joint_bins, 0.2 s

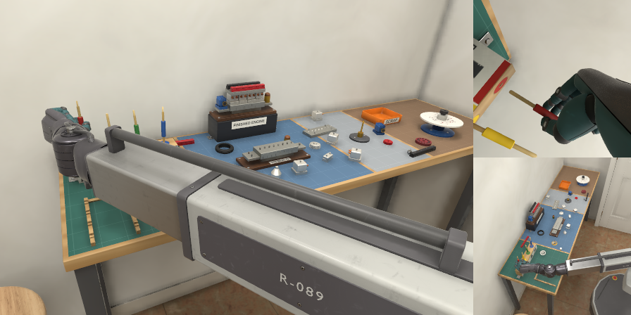R joints -43 85 183 -87 -24 3, 751 502 148, 95 -30 -12, 30 95 0, 8, tips 15 36 122, 24 59 122, 6 59 123, -8 29 65, -16 31 57. Torso joints 522. Base. Camera -29 282 475, 86 -18 -48, -18 -98 4

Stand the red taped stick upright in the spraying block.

128 126 129 123 128 134 0 128 128 128 128 128 128 128 128 128 128 128 128 128 128 128 128 128 128 128
